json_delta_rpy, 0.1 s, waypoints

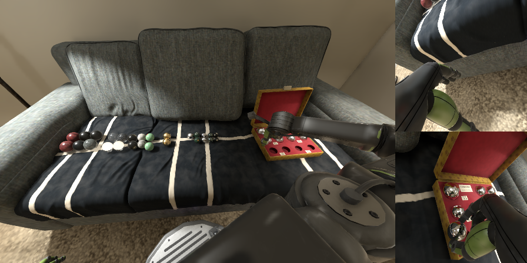R 288 -537 97, 0 -1 -100, 38 -92 0, 20, tips 16 23 124, 15 70 125, 7 45 63, -10 43 56, -22 42 50. L 264 349 -26, 0 0 -100, -100 0 0, 96, tips 15 12 123, 21 -106 124, 4 -106 125, -13 -107 122, -28 -104 102. Base. Head -30 45. Camera 88 -42 580, 61 -35 -71, -50 -87 0

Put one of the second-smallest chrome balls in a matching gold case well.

{"right": {"position": {"x": -24.6, "y": -27.0, "z": -9.4}, "rotation": {"roll": 0.2, "pitch": -0.1, "yaw": -2.9}, "grip": 0.05, "thumb": {"thumb_x": 0.9, "thumb_y": 16.1, "thumb_z": -4.0}, "index": {"index_x": 2.2, "index_y": -16.8, "index_z": -4.1}, "middle": {"middle_x": 0.0, "middle_y": 0.0, "middle_z": -0.1}, "ring": {"ring_x": -0.6, "ring_y": -0.1, "ring_z": 0.0}, "little": {"little_x": 1.0, "little_y": -1.7, "little_z": 1.3}}, "left": {"position": {"x": 0.0, "y": -0.2, "z": 0.2}, "rotation": {"roll": -0.1, "pitch": 0.0, "yaw": 0.0}}, "base": {"forward": -0.3, "left": -0.6, "turn_left": 0.0}, "head": {"pan": 0.5, "tilt": -0.2}}
